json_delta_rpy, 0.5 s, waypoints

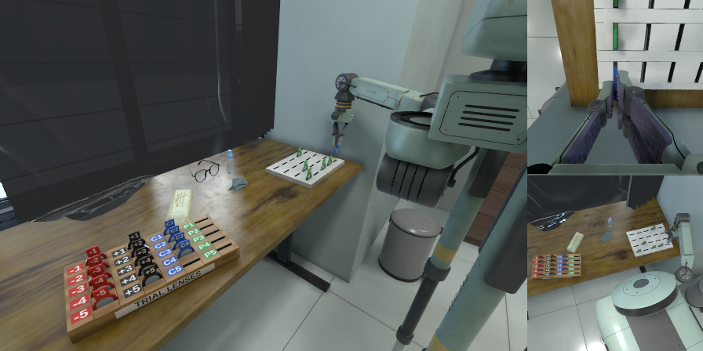R 529 -521 111, 0 0 -100, 99 -10 0, 3. Base. Camera 237 523 451, 49 -75 -44, -83 -55 2

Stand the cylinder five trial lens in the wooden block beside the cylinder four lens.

{"arm": {"position": {"x": 7.9, "y": 104.2, "z": 39.5}, "rotation": {"roll": -0.1, "pitch": 0.0, "yaw": -0.4}, "grip": 0.00}}
